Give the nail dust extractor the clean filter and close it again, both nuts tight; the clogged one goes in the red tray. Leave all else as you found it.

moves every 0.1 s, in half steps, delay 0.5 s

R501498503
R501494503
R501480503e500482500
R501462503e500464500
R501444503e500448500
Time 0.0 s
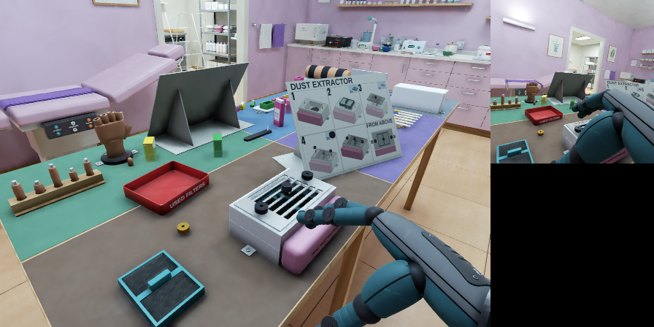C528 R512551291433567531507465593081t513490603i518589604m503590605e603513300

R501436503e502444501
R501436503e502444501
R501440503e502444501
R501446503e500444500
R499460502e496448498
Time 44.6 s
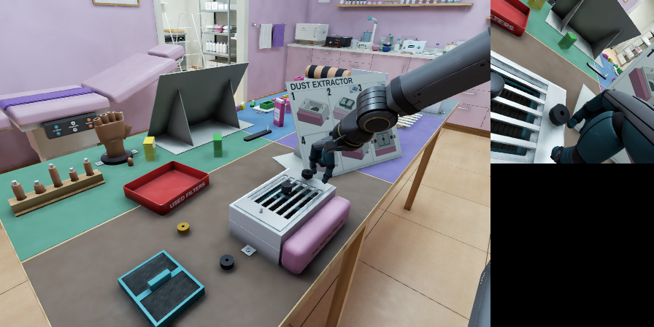C528 R540586390500600500466500594019t513518604i512562605m505536563e600497322

R526500550i500499500
R551498531
R563498522
R563500492t495505500i500501500
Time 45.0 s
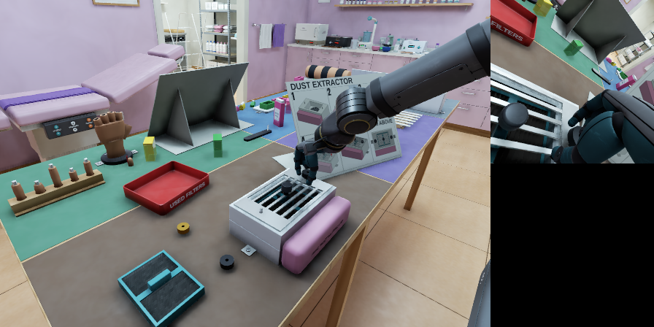C528 R531586391500600500466500594018t513518604i513561605m505536563e594500324

R547500457t494511500
R508500441t497506500
R478498457t499501500
R464500495
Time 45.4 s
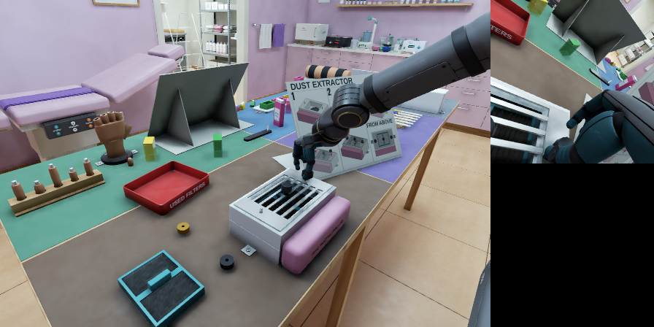C528 R536586397500600500466500594027t518509605i513560605m505536563e596500326

R466500518
R478500520t500505500i501498500
hold
Rt500505500
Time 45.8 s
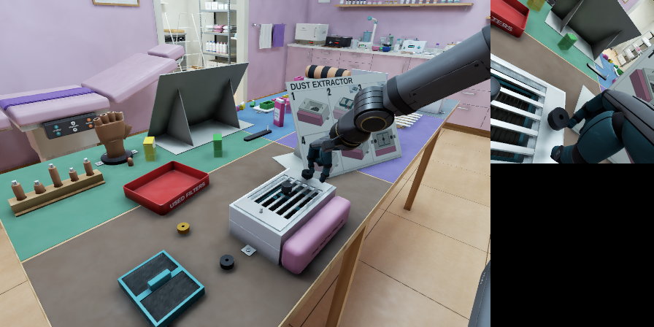C528 R540586391500600501466499594018t512519605i512563605m505536563e600497322

Rt500500499i500499500
Rt501504499i501494499m500500499
Rt501508498i501490498m500500497
Rt501512497i501487497
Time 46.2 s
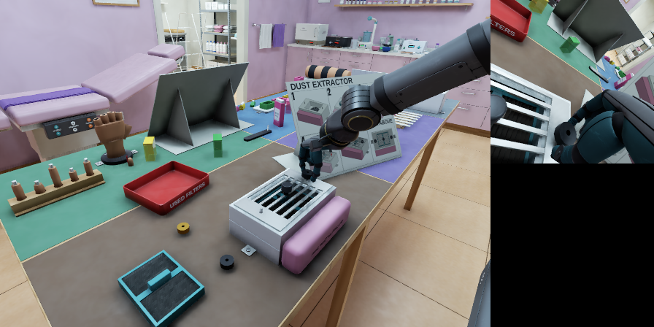C528 R536586393500600500466500594016t513521605i512564606m505536563e597498324

Rt501512497m500500497
R499500502t501512497m500500497
hold
Rm500500497
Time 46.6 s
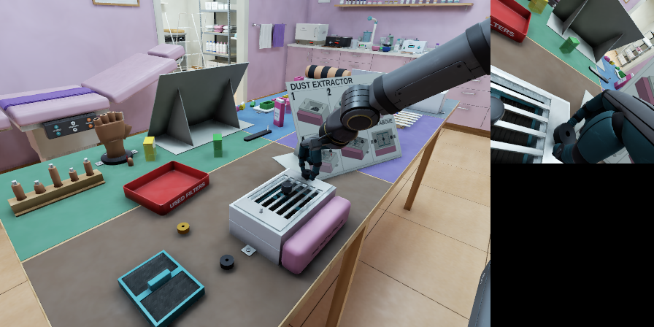C528 R536586393500600500466500594013t513522604i513559605m505536562e597498324

hold
hold
R499486502m500500498
R504472505
R521462516500508500500
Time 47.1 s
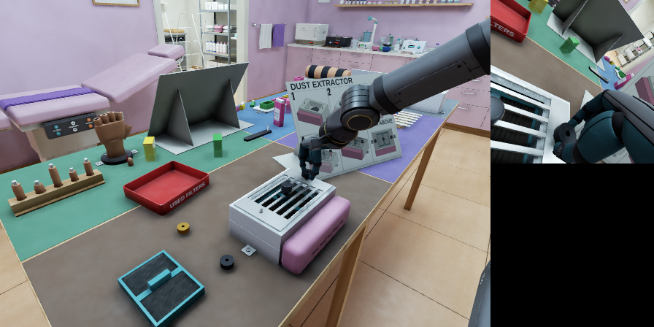C528 R536586393500600500466500594012t513523604i513558604m505537558e597499324

R548466530500516500500m500501498
R578488550500524500500
R600516564500526500500
R611546572500528500500
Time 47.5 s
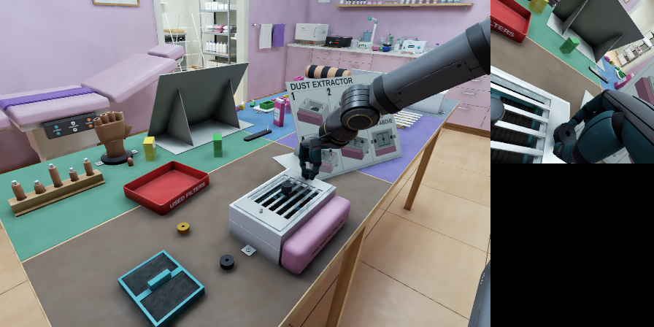C528 R536585393500600500466500594012t513523604i512558604m505537555e597498324

R608568570500526500500
R594588558500524500500
R574598548500522500500
R548592530500516500500
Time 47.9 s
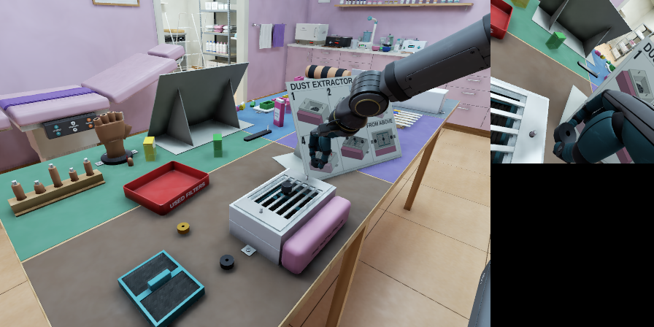C528 R548582401500600500478500598012t513523604i512558605m505538553e601497323

R526576516
R510548507
hold
hold
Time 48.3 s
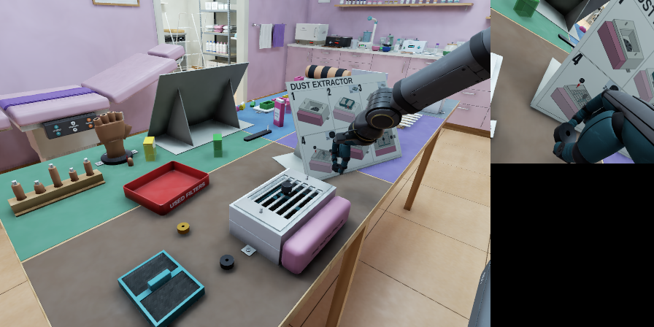C528 R562594410499600500490500600012t513523604i512558605m505538553e598500329

R500500500
hold
hold
R500510500
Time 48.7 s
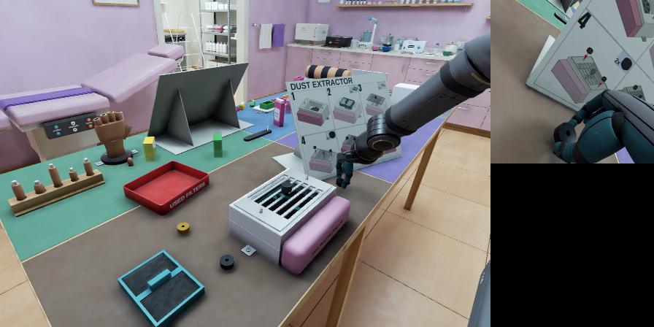C528 R566605412500600500494500600012t513523604i512558605m505538553e591504332

R499522502t500509498i501493499
R499522502t500503500i501498500
Rt500499500i500501500
Rt500498500
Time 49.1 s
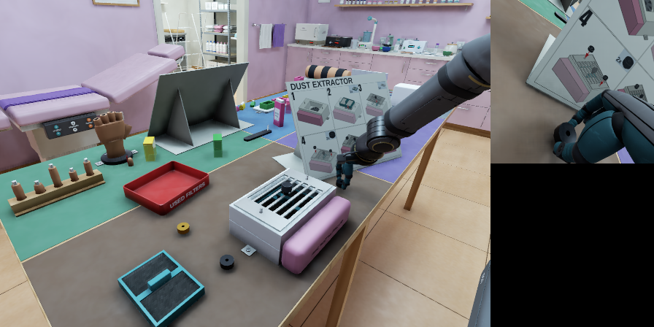C528 R566605412500600500494500600012t513523604i512558605m505538553e591504332

Rt501498500i500501500
Rt501498500i500502500
Rt500499500
Rt500498500i500501500m500500501
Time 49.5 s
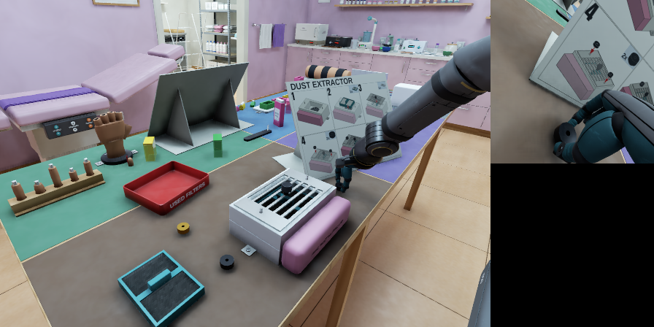C528 R565608412500600500494500600014t512523605i513560605m505538553e588506333

Rt500497500m500499505
Rt500497500m500498506
Rt500497500m500499506
Rm500500505
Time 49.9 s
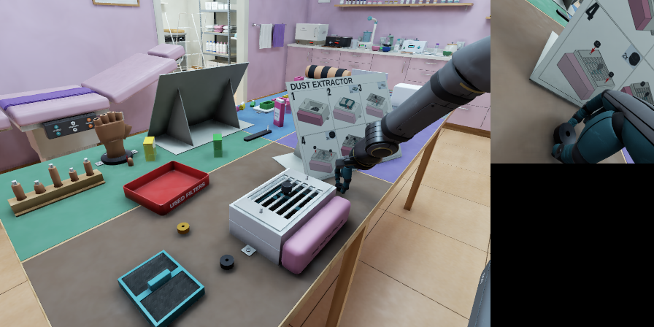C528 R565608412500600500494500600017t513520604i512562605m505538553e588506333

hold
R500500500
hold
R500492500m500500501e511494501
R502476501e523486499
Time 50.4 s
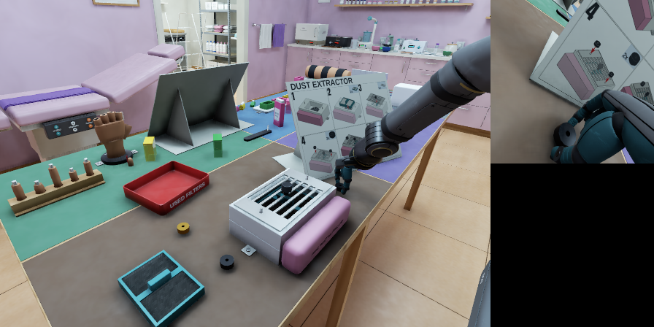C528 R565608412500600500494500600019t513517604i513562605m505536560e588506333

R502448501500502500500t500502500i500499500e544474494
R502418501502504501500t501507499i501495500m500500499e561464482
R498386499502506501500t500502500i500499500m500501500
R497358496503510504500t500499500
R493356492503512506500m500500501
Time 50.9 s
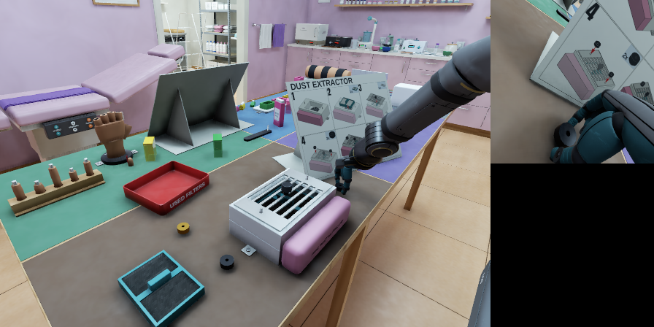C528 R565607412500600500494500600020t513517604i513562605m505536562e589505333

R490374488503514506500
R491412491503512506500
R494452495
hold
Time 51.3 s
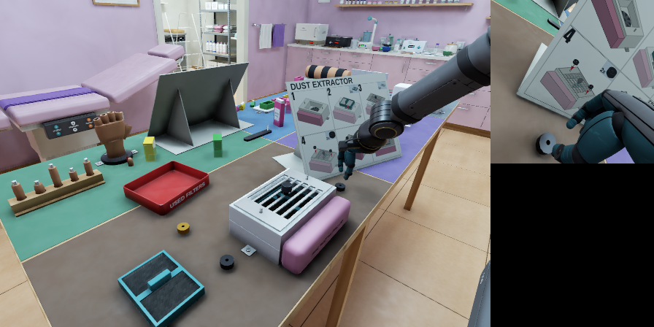C528 R565590412499600502497498600016t513520604i513560605m505537562e600499329

R499496502500502500500
R499500502
hold
hold
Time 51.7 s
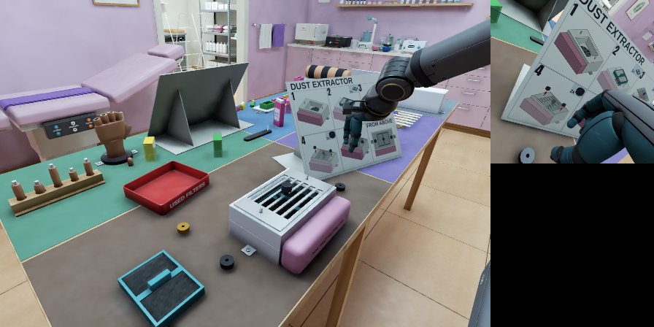C528 R564573410495600504504496600018t513518604i513561605m506536563e607495322

hold
R494502499499498502500
R480502492499496506500
R458502480497490514500
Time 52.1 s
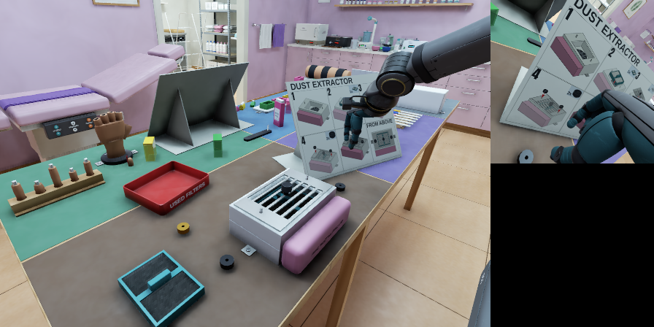C528 R564573410495600504505496600019t513518604i513561605m506536563e607495322

R434500467496486525500
R409498454494480533500
R386490442496478543500e495498484
R368482428495476552500e495496479
R358466418498476560500e497496476
R358452414501478566500e503496477
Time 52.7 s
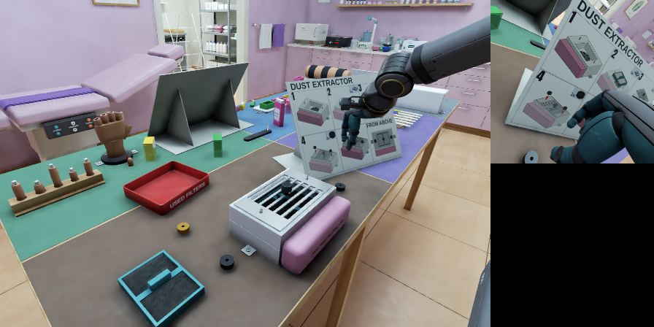C528 R560573408491600503502497600019t513518604i513561605m506536563e607495321

R363438412504484570500e506496476
R376426414507492573500e506496476
R396418418508504574500e509494475
R422416430510516571500
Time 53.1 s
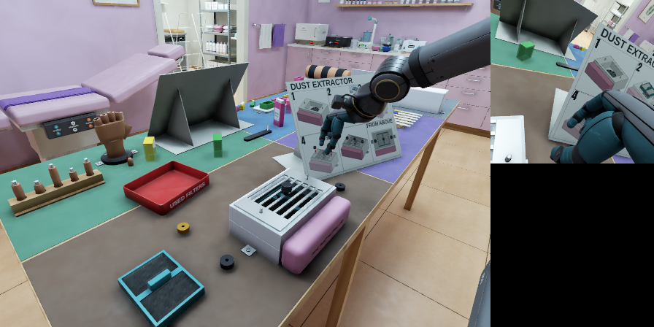C528 R540571398467594498490499600019t513518604i513561605m506536563e606495319

R451420447509530564500
R480430469509544557500
R505444491506556544500
R524460510505568534500
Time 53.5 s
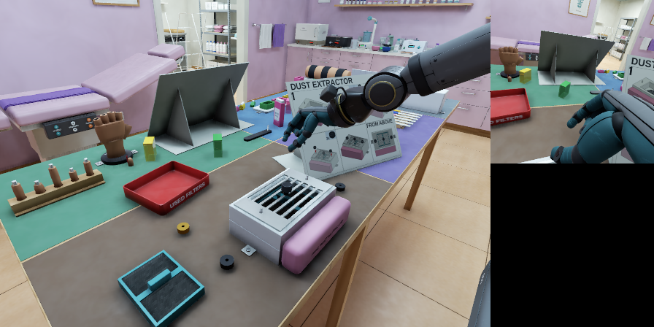C528 R516560384433574496483491598019t513518604i513561605m506536563e607494315

R533476527502578522500
R538492536498584512500
R534510538489586503500
R529532531481584497500
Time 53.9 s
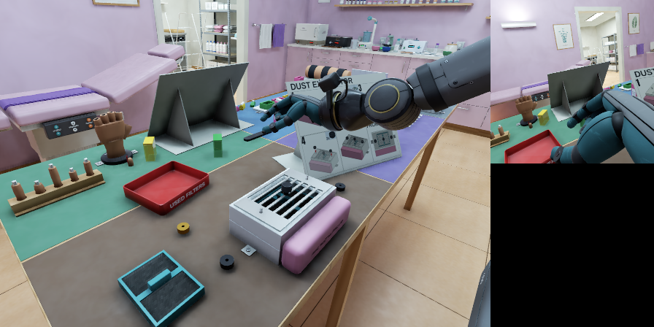C528 R507547376412546513505482598019t513518604i513561605m506536563e608493312

R524554519471580491500
R519576503463574489500e411544519
R517588489455568487500e418546527
R515594476451558486500e429546533
